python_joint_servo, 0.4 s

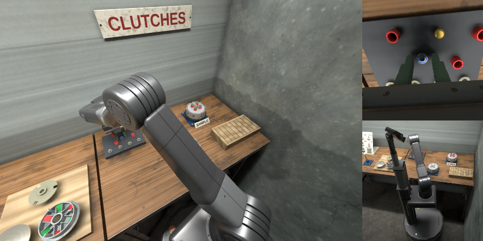R joints -108 55 57 0 67 29, -74 632 890, 0 0 -100, 98 -20 0, 30. Torso joints 432. Base. Head 50 45. Camera -119 66 1476, 46 54 -71, 77 -64 0
arm.servo_j([-1.881, 0.966, 0.995, -0.002, 1.177, 0.508])
arm.gripper.move(0.030)
torso.move(0.432)
base.move(0.000, 0.000, 0.000)
head.move(0.873, 0.784)

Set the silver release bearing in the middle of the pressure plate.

arm.servo_j([-1.881, 0.971, 0.993, -0.002, 1.175, 0.508])
arm.gripper.move(0.000)
